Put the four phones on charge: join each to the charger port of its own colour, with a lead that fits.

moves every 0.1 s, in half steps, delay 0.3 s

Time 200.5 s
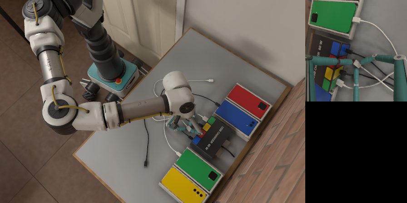C569 R523745308522593470444537574023t500482667i515509668m485509667e423660302

Rm499501501
hold
Ri500501500
hold
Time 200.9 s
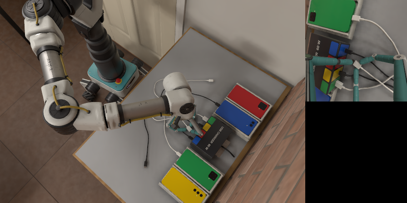C569 R523746308522593470444537574022t500482667i515508667m485508667e424661302

Rt500500501
hold
Rt500503501i497499501m503499501
R499504502t500502499i498499499m502499499
Rt500504498i494497498m505497498
R499504502t500506497i493496497m507497497
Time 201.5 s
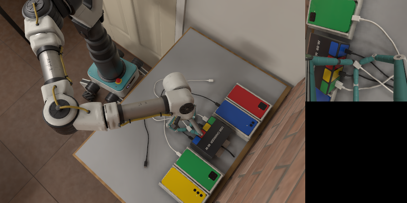C569 R523746308523593470445537574022t500483668i515508667m485508667e423661302

Ri493497497
Rm507498498
Rt500496503i499502501m502502502
hold
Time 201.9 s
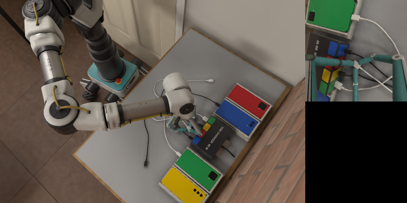C569 R523747308522593470444537574014t500489665i513506666m487505666e424661302

Rt500495503i498502501m502502502
Rt500499501
Ri497502502m503502502
Rt500501499i497502501
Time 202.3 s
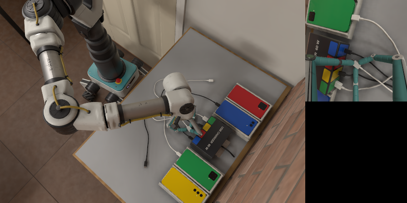C569 R523747308522593470444537574016t500486668i513506667m487506667e424661302

hold
Ri496502500
Rm503501500
hold
Ri495501500m504502500
hold
Ri495501499
